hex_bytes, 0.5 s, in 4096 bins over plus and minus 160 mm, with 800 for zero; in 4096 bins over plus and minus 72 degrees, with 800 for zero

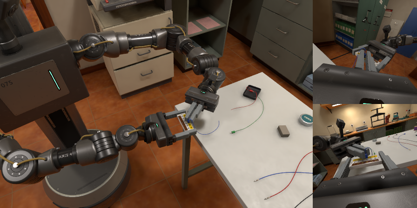R 62 587 467, 95 5 30, 30 -1 -95, 80. L 71 571 471, -52 5 -85, -85 0 52, 7. Camera 672, -5 72 69, 100 7 0

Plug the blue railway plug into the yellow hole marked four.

8008008008008008005DE81D801793800800800CD6
